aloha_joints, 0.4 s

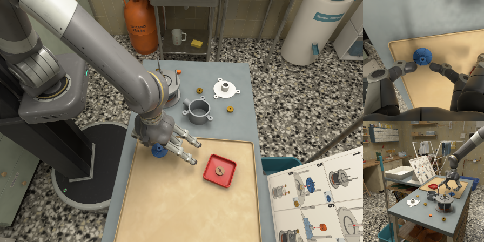R joints 44 17 8 116 -18 55 -25, 433 -276 906, 0 0 -100, 92 -40 0, 28, tips 0 -27 158, 30 125 157, 0 25 160, -30 125 157. Torso joints 676. Camera 476 -603 1563, 6 53 -85, 99 -14 -2
[0.766, 0.294, 0.145, 2.028, -0.311, 0.961, -0.429, 0.18, 0.000, -0.027, 0.158, 0.030, 0.125, 0.157, 0.000, 0.025, 0.160, -0.030, 0.125, 0.157, 0.676]

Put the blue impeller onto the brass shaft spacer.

[0.760, 0.318, 0.142, 2.045, -0.301, 0.909, -0.407, 0.19, 0.000, -0.027, 0.158, 0.030, 0.125, 0.157, 0.000, 0.024, 0.160, -0.030, 0.125, 0.157, 0.676]
